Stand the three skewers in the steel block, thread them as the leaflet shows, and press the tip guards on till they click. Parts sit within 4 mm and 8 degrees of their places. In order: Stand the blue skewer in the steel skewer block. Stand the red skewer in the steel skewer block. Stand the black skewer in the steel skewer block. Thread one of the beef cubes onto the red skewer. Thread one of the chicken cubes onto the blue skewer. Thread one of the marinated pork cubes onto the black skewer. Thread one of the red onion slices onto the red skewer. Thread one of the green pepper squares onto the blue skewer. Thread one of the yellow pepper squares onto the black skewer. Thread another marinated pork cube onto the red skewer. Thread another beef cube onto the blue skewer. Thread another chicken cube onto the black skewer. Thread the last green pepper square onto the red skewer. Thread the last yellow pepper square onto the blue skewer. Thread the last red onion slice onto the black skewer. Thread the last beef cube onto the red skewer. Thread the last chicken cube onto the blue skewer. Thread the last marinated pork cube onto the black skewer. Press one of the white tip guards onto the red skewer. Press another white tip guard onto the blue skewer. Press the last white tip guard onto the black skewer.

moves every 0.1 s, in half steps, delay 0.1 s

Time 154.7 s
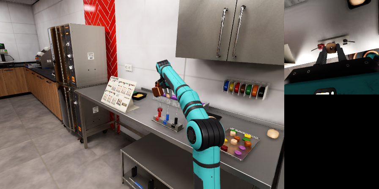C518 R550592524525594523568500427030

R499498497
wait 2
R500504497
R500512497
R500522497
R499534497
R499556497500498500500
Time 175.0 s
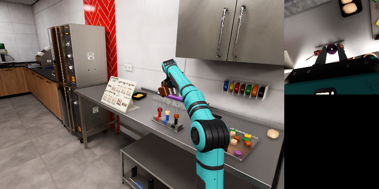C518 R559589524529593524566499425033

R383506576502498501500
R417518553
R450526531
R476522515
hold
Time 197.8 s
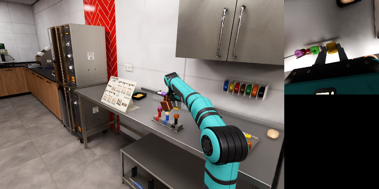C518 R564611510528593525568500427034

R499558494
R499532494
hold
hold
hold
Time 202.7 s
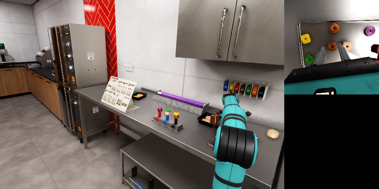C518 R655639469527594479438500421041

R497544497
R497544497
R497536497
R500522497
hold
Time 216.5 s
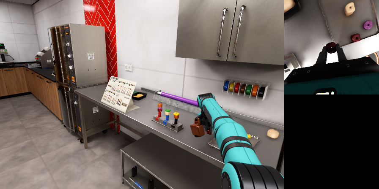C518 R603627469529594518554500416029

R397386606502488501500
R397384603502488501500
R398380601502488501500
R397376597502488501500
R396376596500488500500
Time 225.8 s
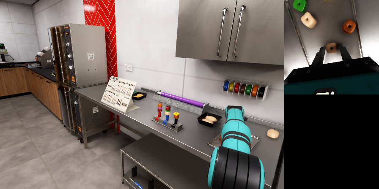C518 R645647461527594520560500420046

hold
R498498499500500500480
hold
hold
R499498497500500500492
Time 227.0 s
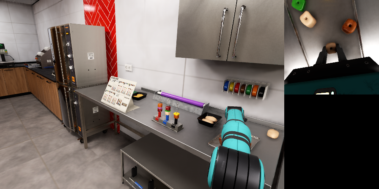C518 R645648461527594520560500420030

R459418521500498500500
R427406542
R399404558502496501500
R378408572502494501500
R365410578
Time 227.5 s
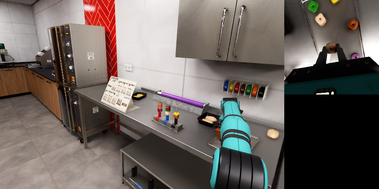C518 R637635466527594520560500420030

R361410579500494500500
R358412582500494500500
R359412582500494500500
R359412581502494501500
R357412582502494501500
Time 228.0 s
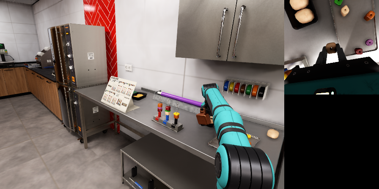C518 R612618481527594521563499422030

R358410582502494501500
R358410581502494501500
R359412581502494501500
R362414578502494501500
R368420574
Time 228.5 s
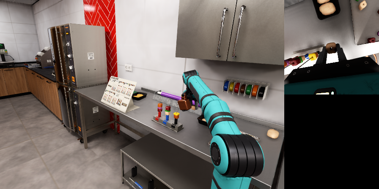C518 R584600498526594522566500425030

R386432564500496500500
R407450553500496500500
R438478535
R462500520
R480510508
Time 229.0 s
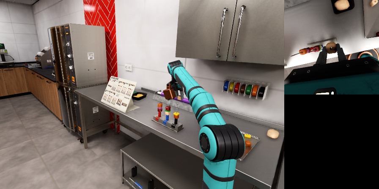C518 R565590509526594523568499426030

hold
hold
hold
hold
R499504497
R501514498
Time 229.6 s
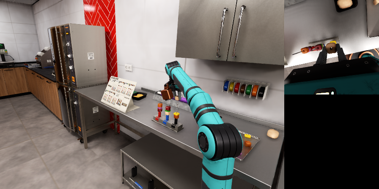C518 R563592510525594523568500427030

R501528498
R499542497
R499568497500498500500
R498592496
R501604496
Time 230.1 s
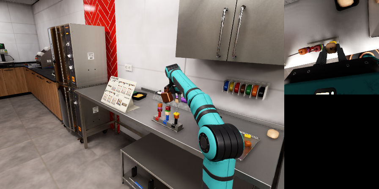C518 R563600510525594523568500427030

R501602496502498501500
R499580494
R498558496
R498532496
hold
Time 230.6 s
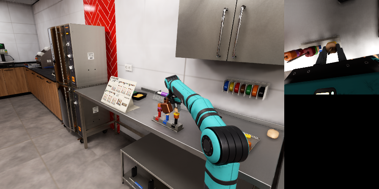C518 R563615510525594524569500427030

hold
hold
R500498497
hold
R500498497500500500518
hold
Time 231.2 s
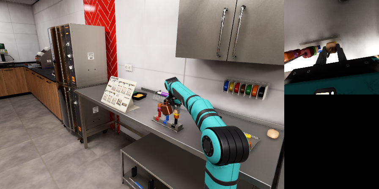C518 R563618510525594524569500427030

hold
hold
R498496496
R491488489
R485478477
R485464455
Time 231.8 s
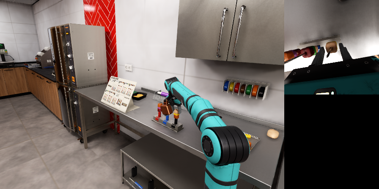C518 R563617509525594524569500427048

R498454437500500500500
R538456426499502502500
R586468428496506502500
R632486442495514504500
R665504457494524505500
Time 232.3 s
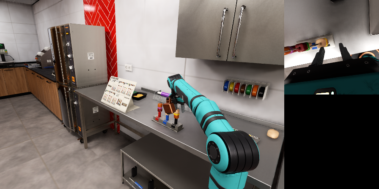C518 R571611498524594522567500426048

R681518474495536507500
R687530488496544507500
R689540497497548505500
R690546501496548503500
R689550501497548503500
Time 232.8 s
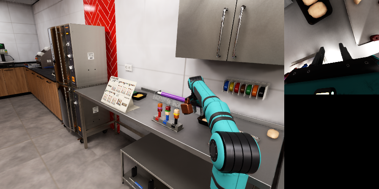C518 R605616495524596513547501412048

R691552501497548501500
R691554501499548502500
R690554502499546502500
R689552501500546502500
R686552502500544502500
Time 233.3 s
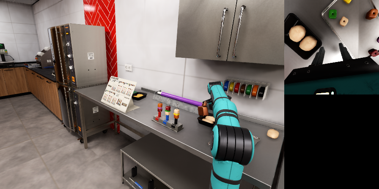C518 R640626496524597505518500402048

R668552502500542500500
R644554500500536500500
R600552500500524500500
R560548500500514500500
R528534499
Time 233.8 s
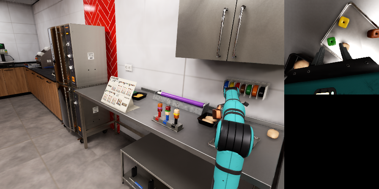C518 R664635497524597499498500400048

hold
R504506498500502498500
R502500498
hold
hold
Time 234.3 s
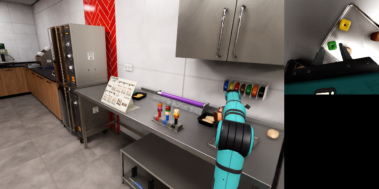C518 R666639497524597499496500400048

R500508498
R500518498
R500538498
R502552498
R501552496
R501544496
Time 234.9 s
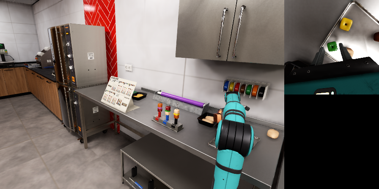C518 R666644497524597499496500400048

R499526496
hold
hold
hold
R500498498500500500483
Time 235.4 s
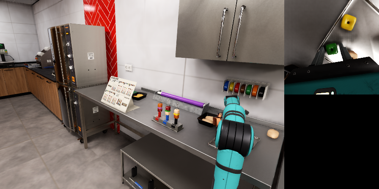C518 R667649497524597499496500400048

hold
hold
R499498496500500500493
hold
hold
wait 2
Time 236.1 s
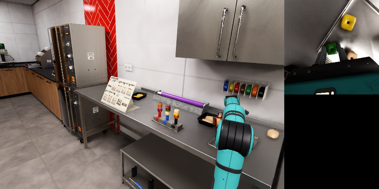C518 R667650497524597499496500400034

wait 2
R497482496
R493464497
R474434500502496500500
R446408502502490500500
R406392507500482500500
R374386510500476500500
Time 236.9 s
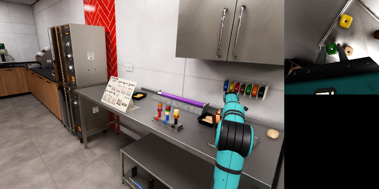C518 R661639497525597500499500400034

R350388512500472500500
R341392514500470502500
R334394516500468502500
R332398522500468502500
R331402531500468502500
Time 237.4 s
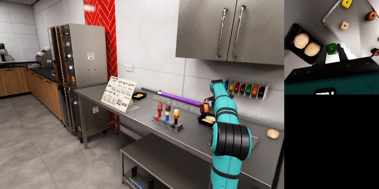C518 R635621500524597504516500401034

R328406536500468502500
R327412543500468502500
R327418550502468500500
R326424559502470500500
R326430567502470500500
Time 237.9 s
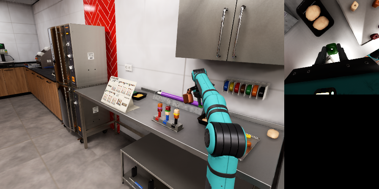C518 R600603509523597509538500407034

R326436574499470502500
R326442579499470502500
R326450582499470502500
R325458584502470501500
R325468585502472501500
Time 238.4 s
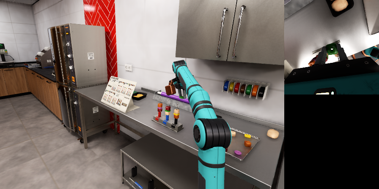C518 R568592524521597513555499416034

R328478584502472501500
R342490576500476500500
R366502566500480500500
R404516544500486500500
R440524527
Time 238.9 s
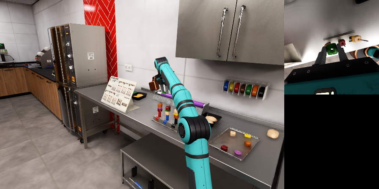C518 R542590537519597516566499425034

R470522511
hold
hold
hold
hold
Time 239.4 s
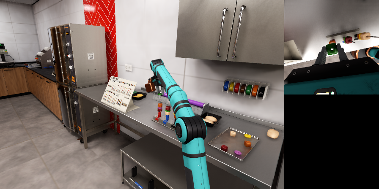C518 R537594540518597516568500426034

hold
R501502498
R501506498
R501514498
R500522497
R500540497
R500556497
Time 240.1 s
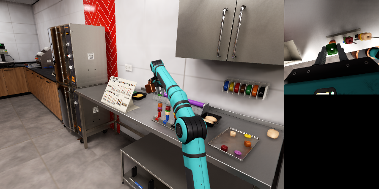C518 R537596540518597516568500426034

R500570497
R500576497
R500566497
R499550494
R499530494
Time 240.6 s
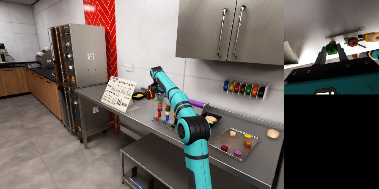C518 R537609540518597516568500426034

hold
hold
hold
hold
R500496497500500500510
